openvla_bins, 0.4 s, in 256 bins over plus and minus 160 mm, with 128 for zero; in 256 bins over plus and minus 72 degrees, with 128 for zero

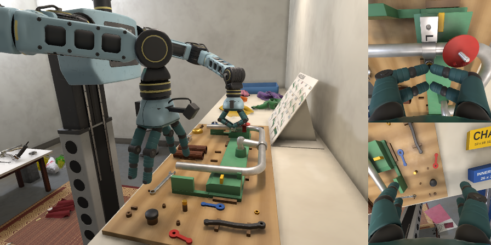R -47 80 476, 5 96 27, -54 25 -80, 112, tips 19 -66 131, 19 66 131, -19 66 131, -19 -66 131. L 204 28 953, 1 99 15, 94 4 -35, 0, tips 19 8 110, 19 -9 109, -19 -8 109, -19 8 109. Base. Camera 364, -6 -96 -26

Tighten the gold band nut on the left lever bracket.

128 128 128 128 128 128 255 128 128 128 128 128 128 128 128 128 128 128 128 123 127 132 130 171 139 0 128 125 125 128 132 124 128 133 123 128 123 123 128 128 128
